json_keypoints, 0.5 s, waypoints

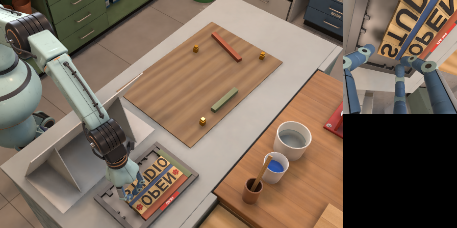R -117 -722 65, -1 -23 -97, -9 -97 23, 35, tips 0 -58 147, 9 5 146, -8 5 146. Base. Camera -458 -1130 1116, 49 37 -79, 61 -79 1
{"arm": {"points": [-116.1, -694.7, 182.1, -114.4, -695.1, 58.9, -119.1, -748.9, 71.5], "thumb": [0.0, -57.6, 146.9], "index": [8.7, 4.7, 146.2], "middle": [-8.3, 4.9, 146.1]}, "base": [0.0, 0.0, 0.000]}

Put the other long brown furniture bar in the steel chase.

{"arm": {"points": [-86.4, -667.9, 223.3, -77.1, -642.5, 103.1, -97.2, -694.4, 103.5], "thumb": [0.0, -57.1, 147.0], "index": [8.8, 4.8, 146.1], "middle": [-7.8, 4.4, 146.1]}, "base": [0.2, 0.0, 0.000]}
